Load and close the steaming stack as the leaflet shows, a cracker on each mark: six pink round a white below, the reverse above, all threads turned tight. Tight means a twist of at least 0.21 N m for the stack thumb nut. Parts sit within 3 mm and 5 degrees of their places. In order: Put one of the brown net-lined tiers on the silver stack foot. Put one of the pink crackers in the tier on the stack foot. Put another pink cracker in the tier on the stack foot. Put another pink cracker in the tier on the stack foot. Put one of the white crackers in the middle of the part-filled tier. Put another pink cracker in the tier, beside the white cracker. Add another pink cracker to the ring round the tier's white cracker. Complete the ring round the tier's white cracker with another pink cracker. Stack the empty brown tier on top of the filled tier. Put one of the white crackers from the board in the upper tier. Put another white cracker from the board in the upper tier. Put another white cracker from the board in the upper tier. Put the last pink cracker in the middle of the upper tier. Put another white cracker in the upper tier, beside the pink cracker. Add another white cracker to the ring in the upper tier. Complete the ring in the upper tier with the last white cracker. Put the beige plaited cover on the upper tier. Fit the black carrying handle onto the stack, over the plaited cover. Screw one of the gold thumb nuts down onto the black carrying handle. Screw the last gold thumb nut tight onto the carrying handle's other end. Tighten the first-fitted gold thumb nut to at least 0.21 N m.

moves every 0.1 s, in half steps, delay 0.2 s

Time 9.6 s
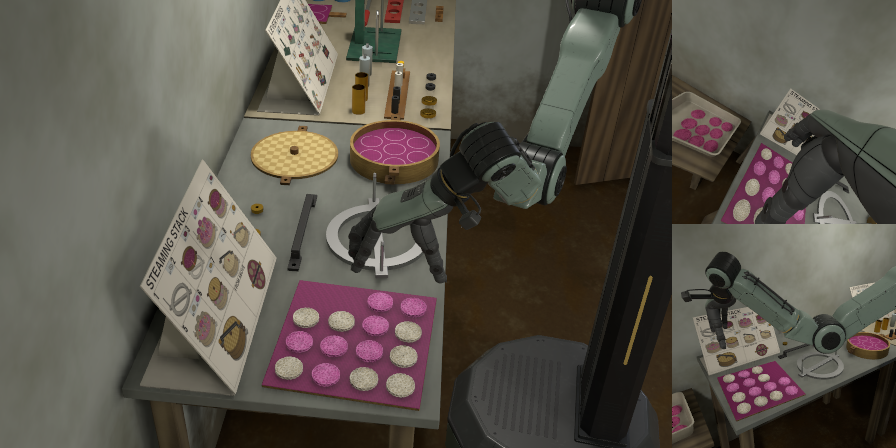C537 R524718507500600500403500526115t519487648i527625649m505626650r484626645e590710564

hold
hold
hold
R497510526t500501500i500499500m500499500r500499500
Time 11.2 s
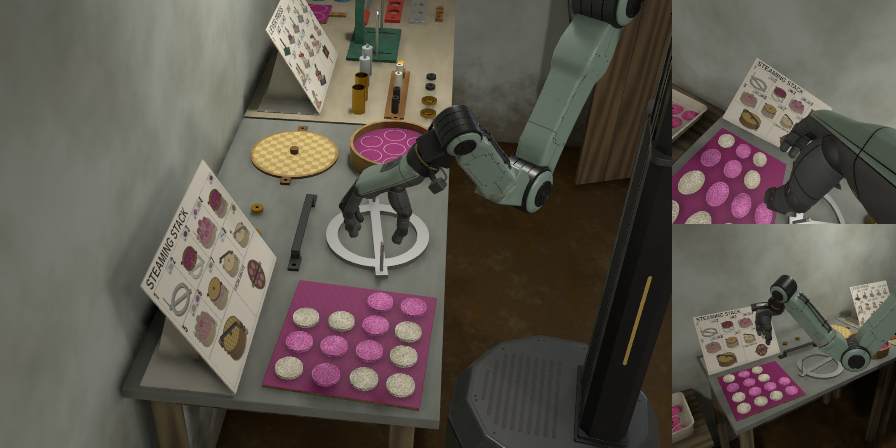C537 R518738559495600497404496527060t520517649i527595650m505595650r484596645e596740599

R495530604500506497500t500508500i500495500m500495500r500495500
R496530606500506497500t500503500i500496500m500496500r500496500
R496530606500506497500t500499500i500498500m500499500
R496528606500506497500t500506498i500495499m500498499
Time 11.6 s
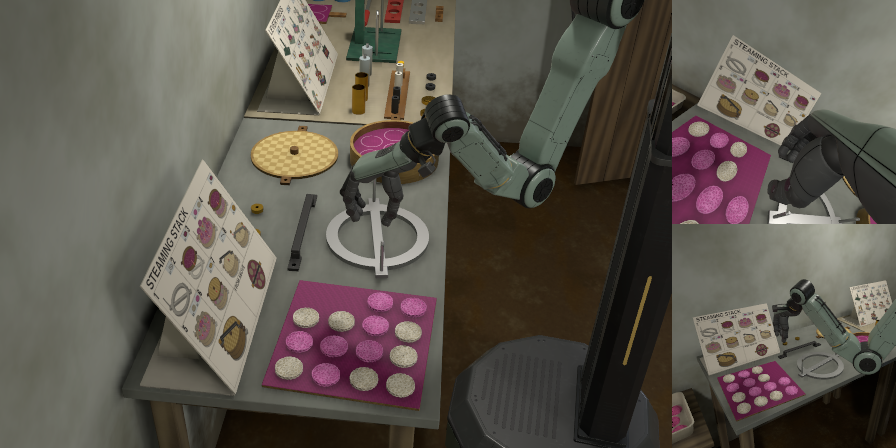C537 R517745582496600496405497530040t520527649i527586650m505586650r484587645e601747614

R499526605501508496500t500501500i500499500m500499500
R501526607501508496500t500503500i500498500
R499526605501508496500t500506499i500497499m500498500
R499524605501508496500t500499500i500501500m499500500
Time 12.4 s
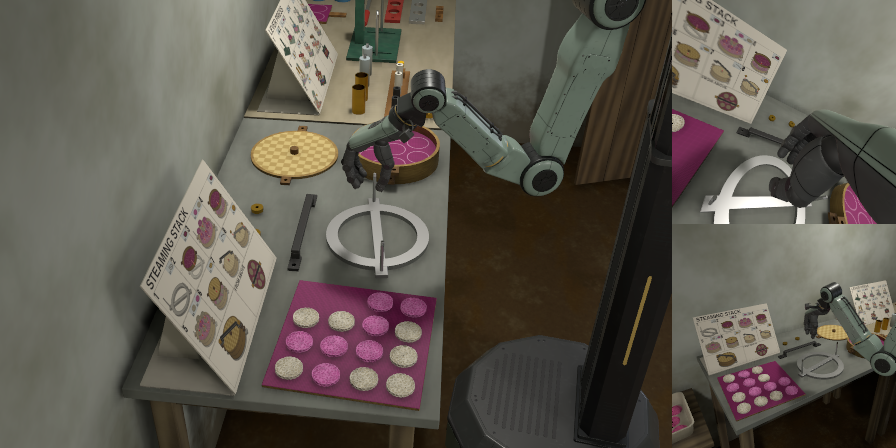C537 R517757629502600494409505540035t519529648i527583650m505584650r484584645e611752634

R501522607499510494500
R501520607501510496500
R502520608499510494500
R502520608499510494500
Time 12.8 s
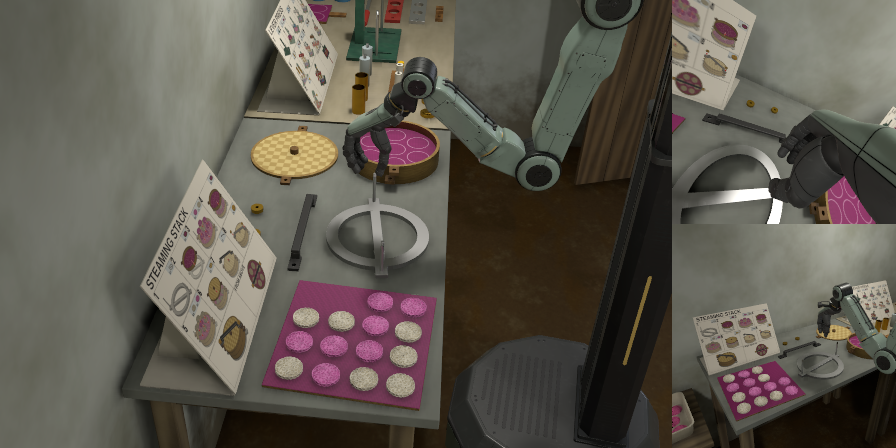C537 R518762655507599492412510547036t519528648i527583650m505584650r484584645e612752640

R501520607499512494500
R501522607499512494500
R501520607499512494500
R502520608499512494500
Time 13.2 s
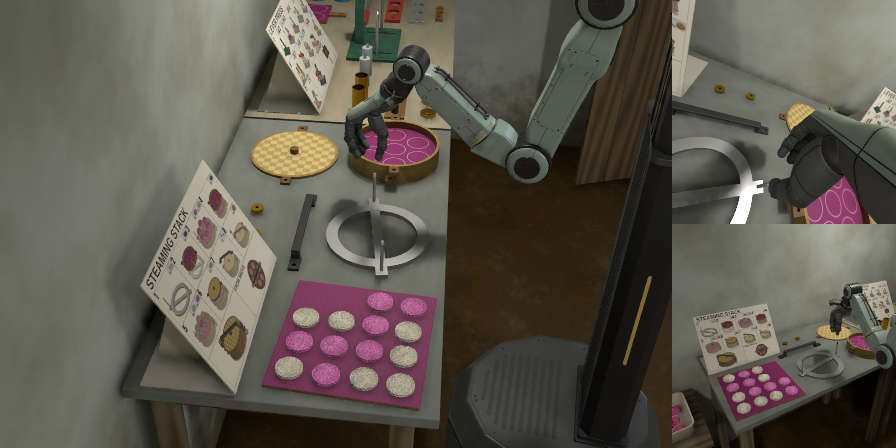C537 R519766676511599489417515553036t519528648i527583650m505584650r484584645e610752645

R502520608499510494500
R500522608499510494500
R500522608501512496500
R501522607501512496500
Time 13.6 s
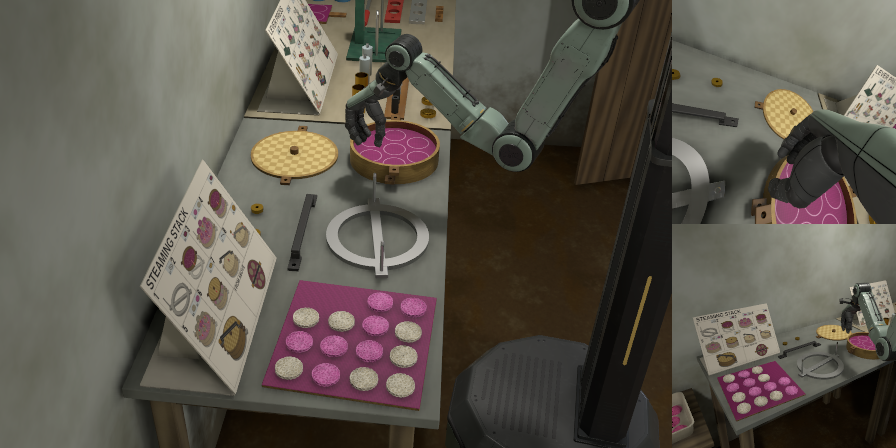C537 R520771700514598486422520559036t519528648i527583650m505584650r484584645e604749654

R499522605499512494500
R498522607498512496500
R498522607500512497500
R499522605500512497500
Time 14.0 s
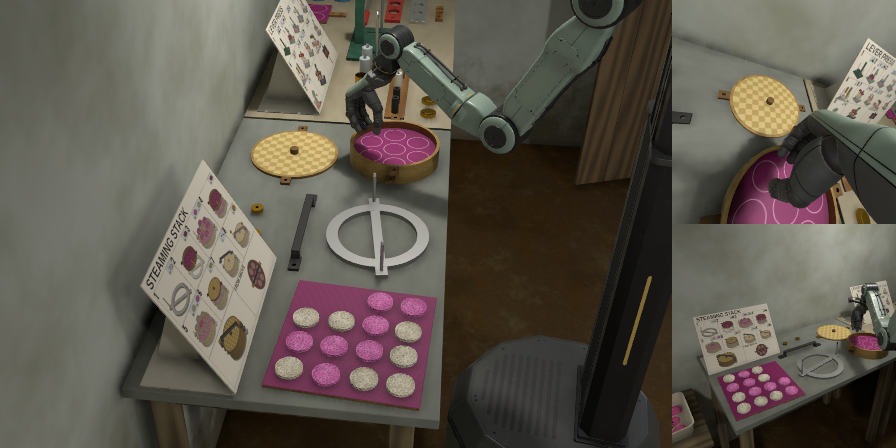C537 R520777726517597482429525566036t519528648i527583650m505584650r484584645e596743668

R499520600500512497500
R498522576501510498500
R498522547503506500500
R498514522503502500500
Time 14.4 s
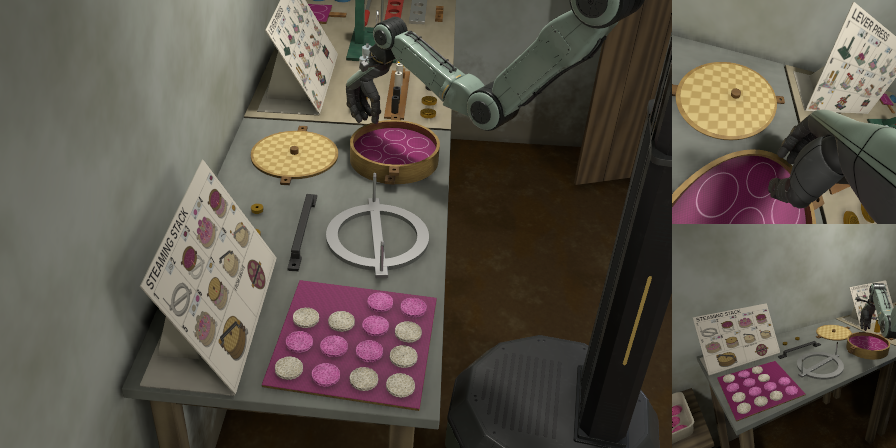C537 R520782747518596478436528571036t519528648i527583650m505584650r484584645e591735681

hold
hold
hold
R500516497
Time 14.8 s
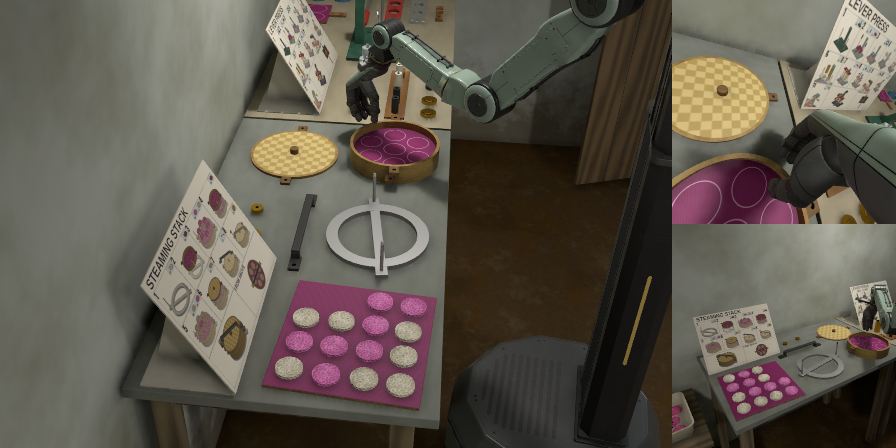C537 R520784750518596479437528572036t519528648i527583650m505584650r484584645e591734682

R500532497
R501536496
R503530497t500502500i500498500m500499500r500498500
R503520497t500505500i500496500m500495500r500496500
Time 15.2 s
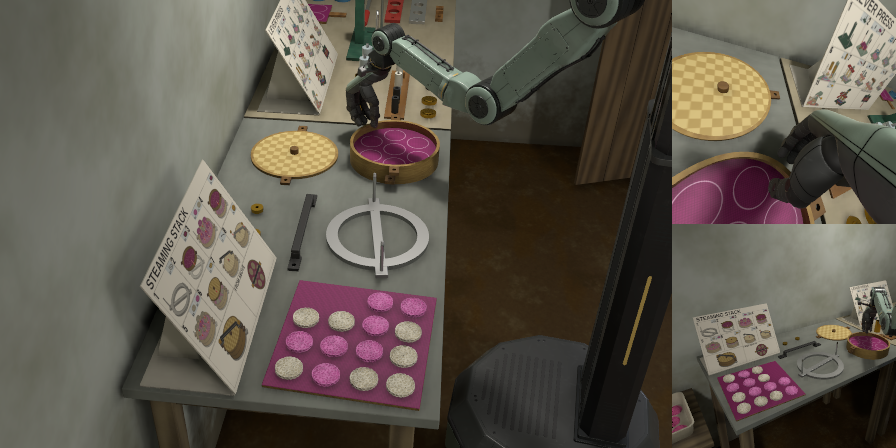C537 R520789750518596479437528572036t519528648i527583650m505584650r484584645e591735681

R501510498t501509498i500495499m500498499
Rt500500501i500499500m500499500r500499500
Rt500498500r500499500
Rt500507499i500495499m500497500r500496500
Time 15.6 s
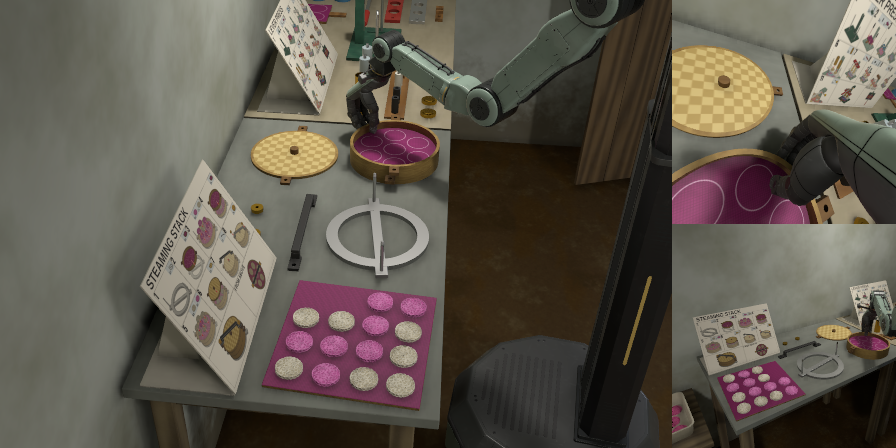C537 R520792749518596479437528572028t520533648i527579650m505581649r484581645e592736681

Rt500501500i500499500m500499500r500499500
Rt500503500i500497500m500497500r500496500
Rt499501501i500498501m500496501r500495500
Ri500496500
Rt500503500i500501500m500495500r500495500
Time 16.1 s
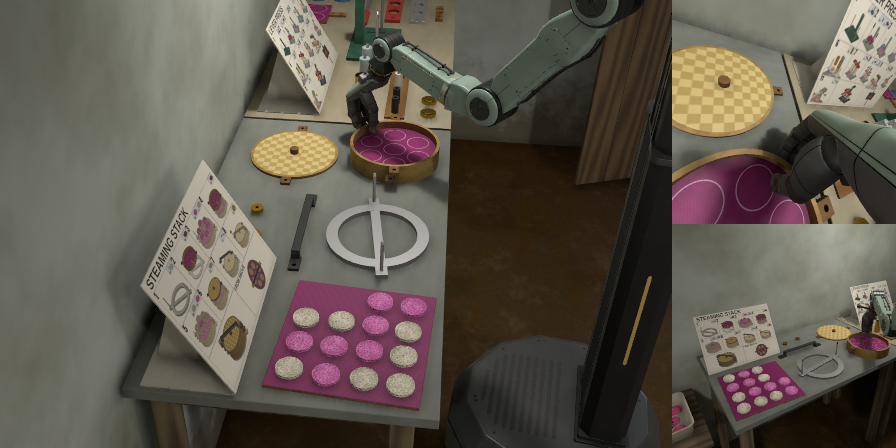C537 R520792749518596479437527572024t520536648i527578650m505579649r484578645e592736681

R500500500t500504500m500494500r500495500
Rt500504500m500497500r500495500
Rt500504500m500500499r500495500
Rt500504500r500495500
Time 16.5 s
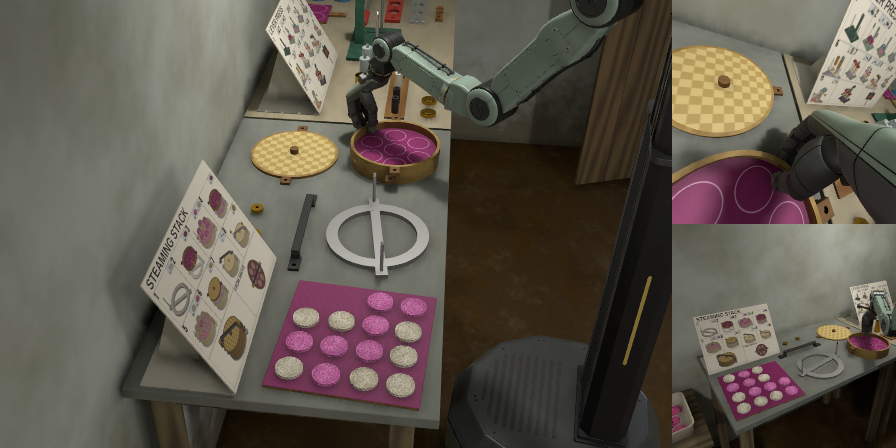C537 R520792749518596479437528572016t519540649i527577650m505573651r484570646e592735681

Rt500504500r500495500
Rt500504500r500496500
Rt500504500r500500499
Rt500504500
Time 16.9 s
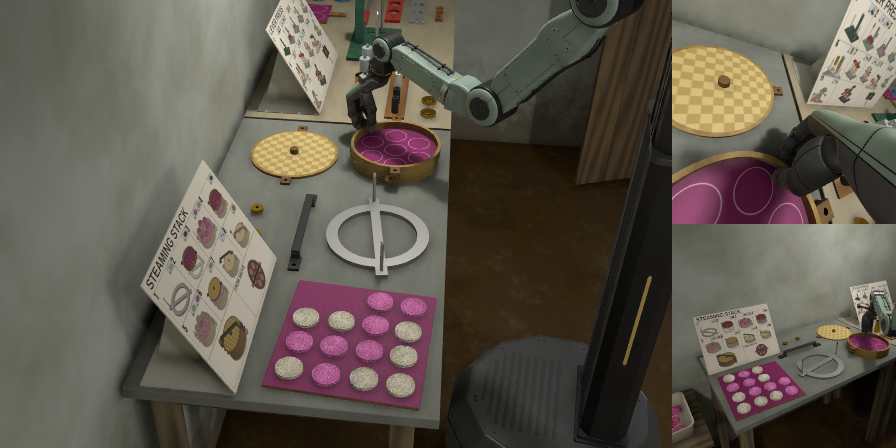C537 R520792749518596479437527572013t520544649i527578650m505574649r484565646e592735681

Rt501509497i500495499m500498500r500507500
Rt502522491i500487496m500494498
Rt504533483i500480493m501490496r500504500
Rm501489495r500500499
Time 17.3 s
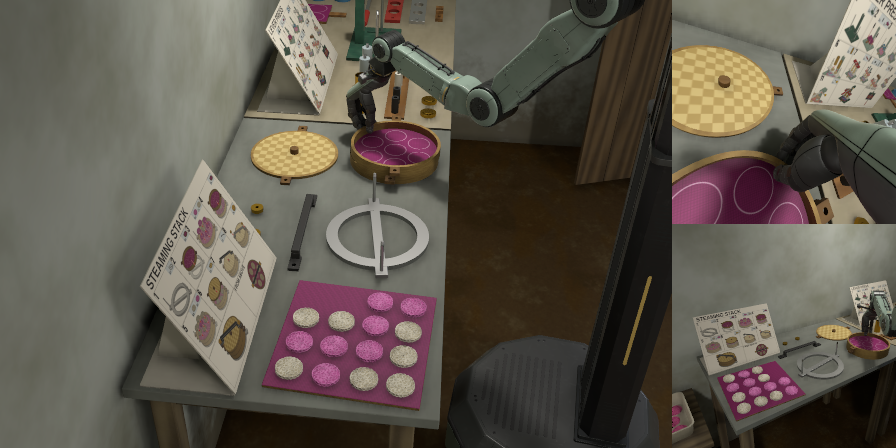C537 R520792749518596479437528572005t520550648i527575649m505574650r484568645e592736681

Rt504530484i499482493m501488495r501494498
Rr500495498
hold
Rr500499500
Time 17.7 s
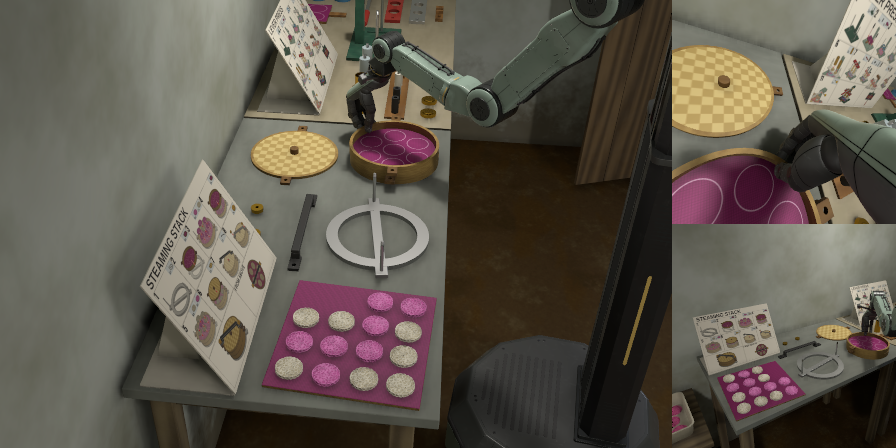C537 R520792749518596479436527572002t520552647i527573649m506573649r484567644e592736680

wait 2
Rr500501500
R500498500
hold
R502498501t503529485r500498499
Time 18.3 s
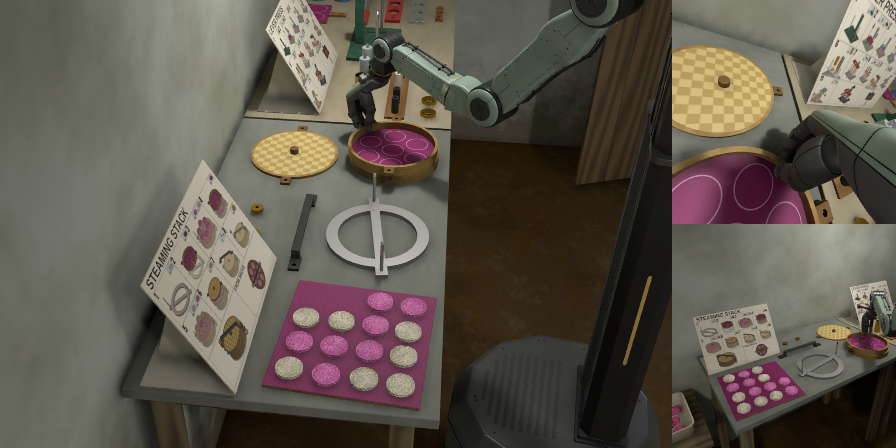C537 R520792749518596480436527572002t521552647i527573649m506573649r484567644e592736680

hold
hold
hold
R500478500494500495500
R498456496492500491500
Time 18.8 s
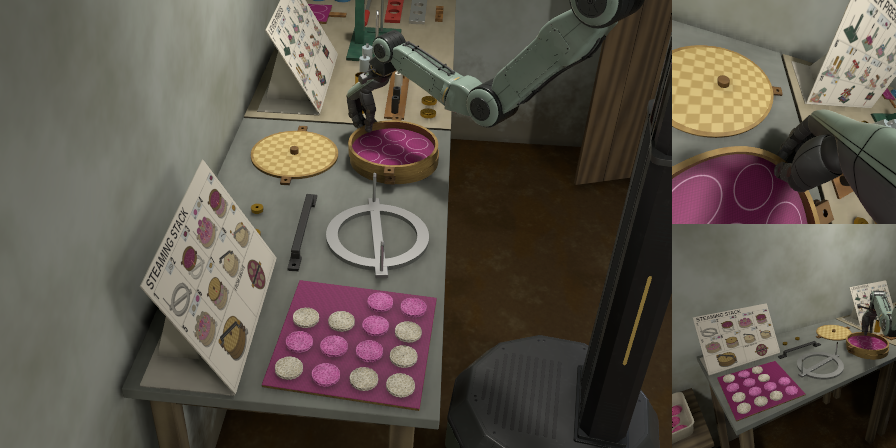C537 R520792750518596480436527572002t521552647i527573649m506573649r484566644e592736680

R494444479494500492500
R491444454495498496500
R486440432
R485438418498498499500
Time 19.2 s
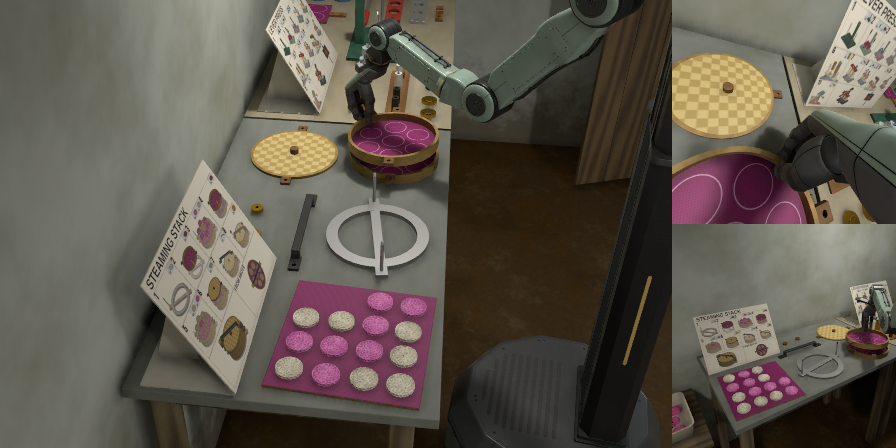C537 R519781745522595476437532571001t521552647i527573649m506572649r484566643e589734681

R484440412498496499500
R484446409497496497500
R482452405497496497500
R482458402497496497500
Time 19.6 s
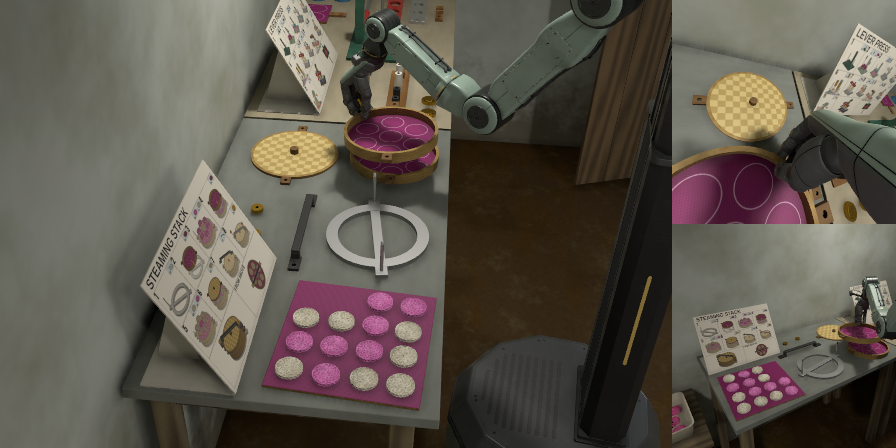C537 R516768726522595477436532570001t521552647i527573649m506572649r484566643e589738672

R481464400497496497500
R481472397497496497500
R481480397497496497500
R479488395496496499500
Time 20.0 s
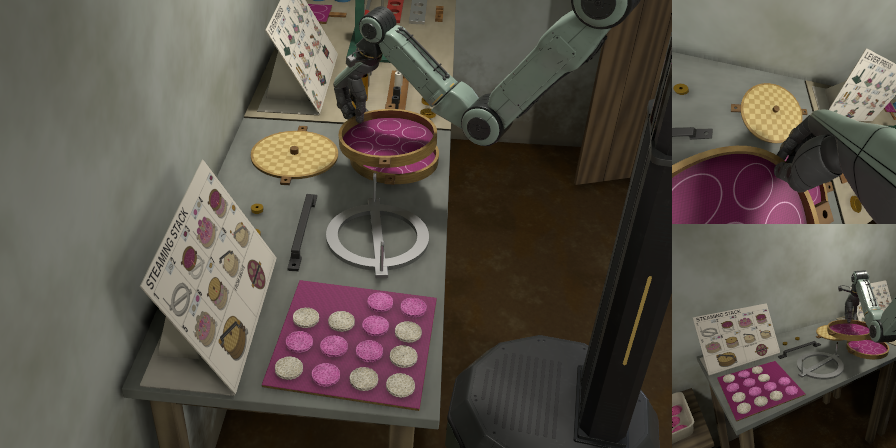C537 R513761707523595477434532568001t521552647i527573649m506572649r484566643e587739666

R481498394497496500500
R482508395498496499500
R481516397498496499500t502528485
R481526400497496497500
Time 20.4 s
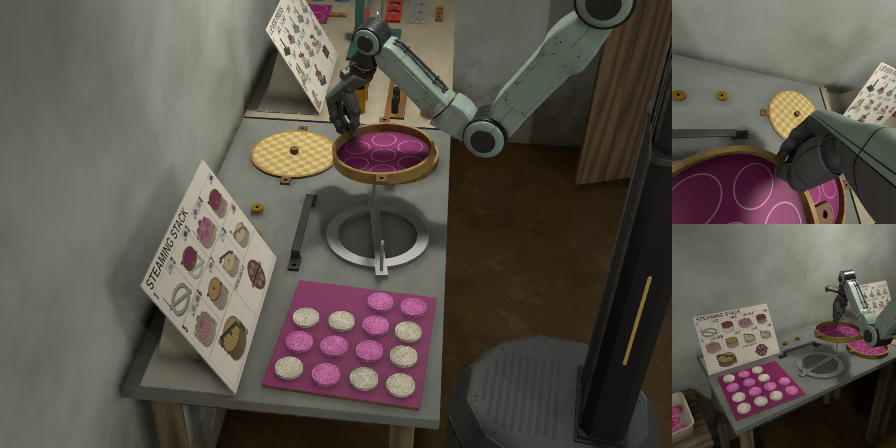C537 R508760682523595478432532566002t521552647i527573649m506572649r484566643e586742654

R484542409496496499500
R487556427497496500500
R493558455
R497548482
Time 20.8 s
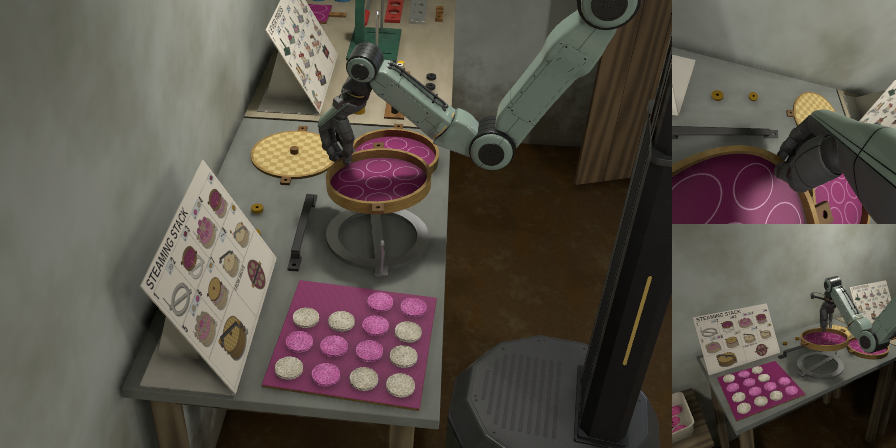C537 R504769662525594478430533564002t521552647i527573649m506572649r484565643e589744645

R500528497
hold
hold
hold
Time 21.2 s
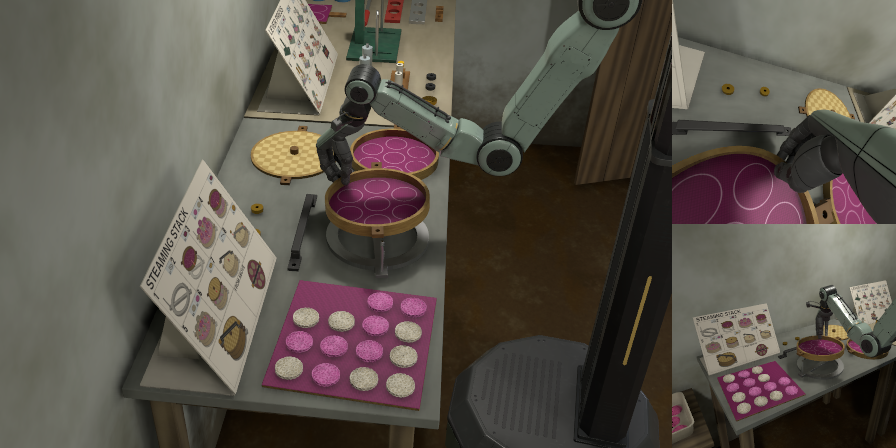C537 R503776659525594478430533563002t521552647i527573649m506572649r484565643e592746644

R500502500500496503500
R502508501502492507500
R502512501501492508500t501528486m500489495
R503512500499494507500
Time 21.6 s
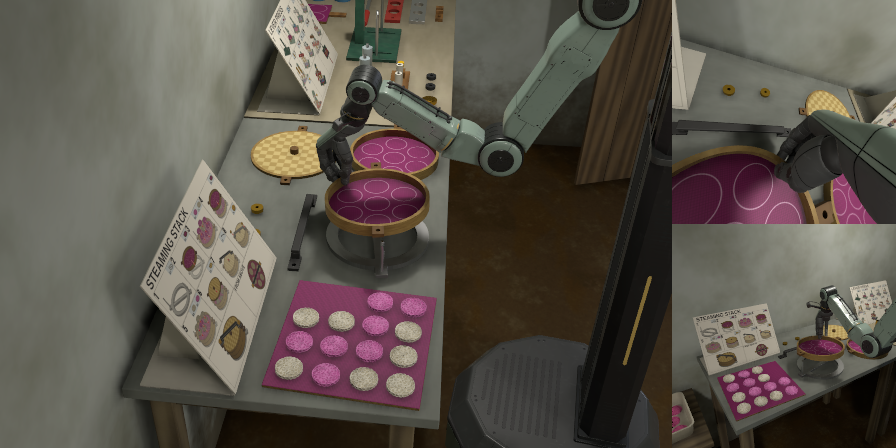C537 R503777660523595479427530562002t521552647i527573649m506572649r484565643e594747644

R500510500
R500510500
R501510498
R501508498498498499500
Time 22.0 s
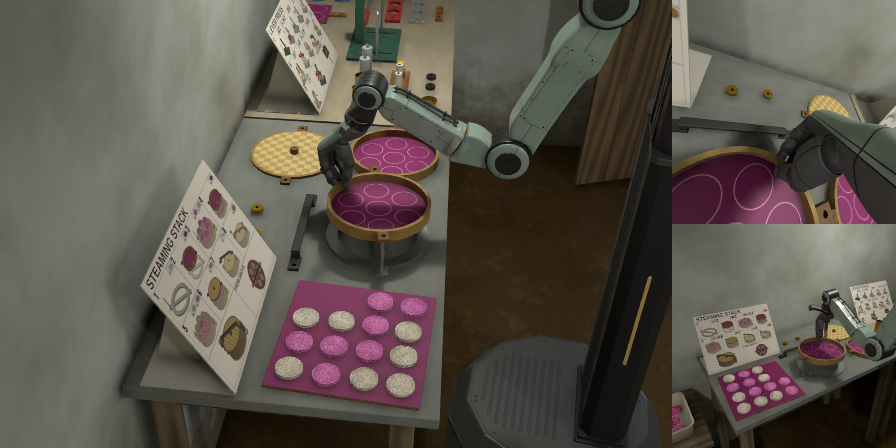C537 R503779660520596480425528560002t520552647i527573649m505572649r484565643e596748644

R501504498
hold
R499502502500502500500
R497502503501504498500
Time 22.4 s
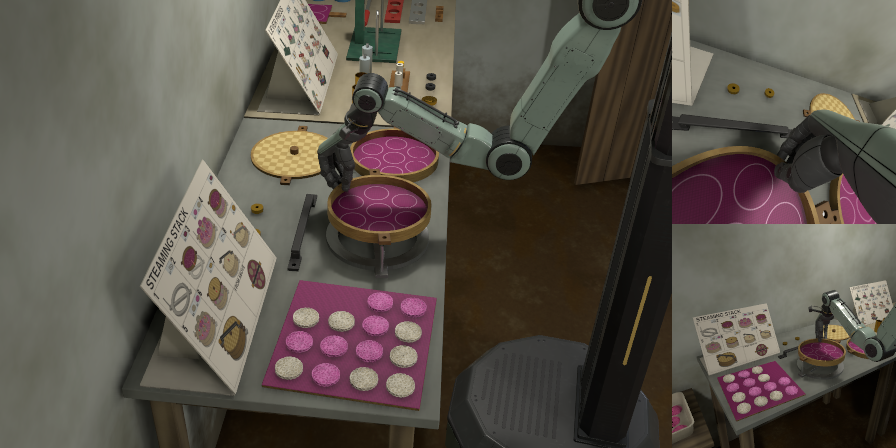C537 R504781659520596480424528559002t520552647i527573649m505572649r484565643e597748644

R499502502501504498500
hold
R501502498
R501502498500498500500
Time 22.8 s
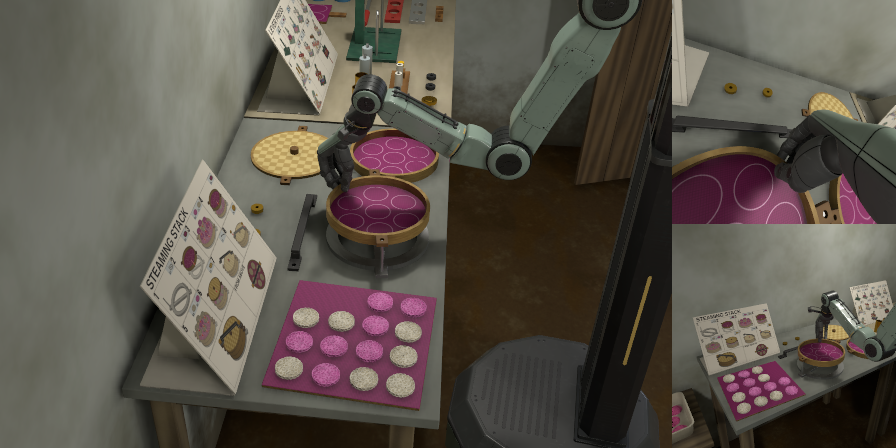C537 R503781660520596481426528561002t520552647i527573649m505572649r484565643e597748643

hold
hold
R500502500
R500506500
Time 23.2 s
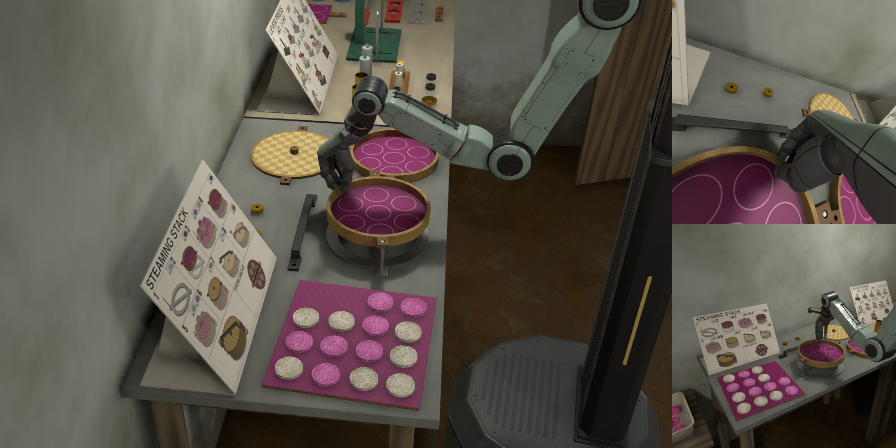C537 R503782660520596481425527560002t520552647i527573649m505572649r484565643e597748643

hold
R501502498
Rt501527487r500499500
R503500500
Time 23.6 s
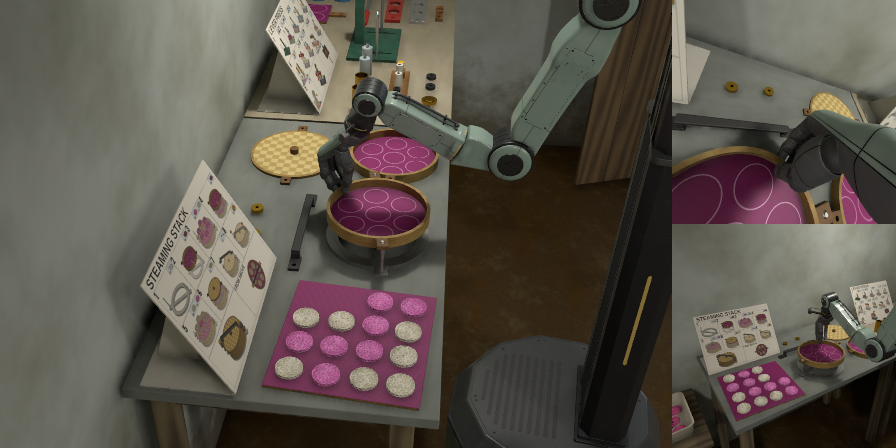C537 R503783660520596481425527560002t520552647i527573649m505572649r484565643e598748643

R503500503
R500502503r500501500
R499506502500500497500
R500506500m501488495r500499500
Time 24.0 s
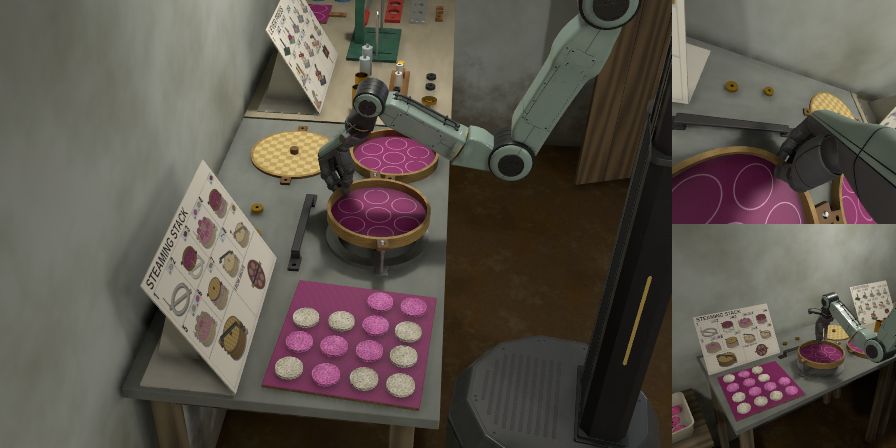C537 R504783660520596481425527560002t520552647i527573649m505572649r484565643e598748643

hold
hold
Rr500501501
hold
R500502500
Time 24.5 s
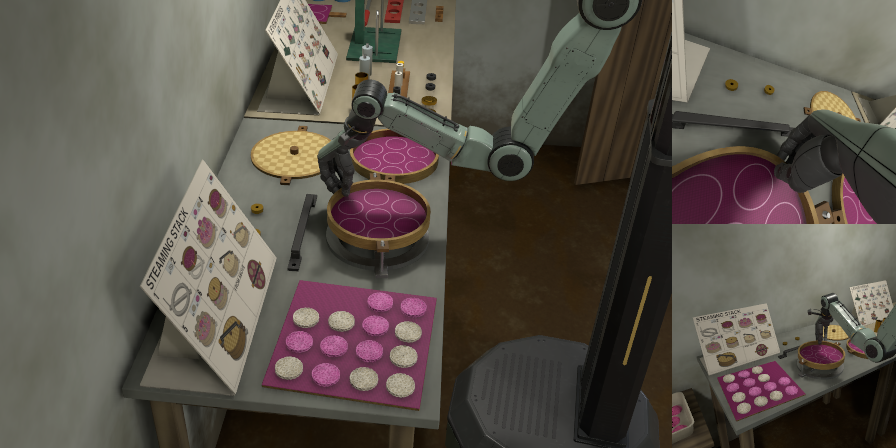C537 R504784660520596481425528560002t520551647i527573649m505572649r484566644e598748643

R500518500r500503501
R500536500
R500544500498500499500
R500542500r500499499
R500532500498500499500
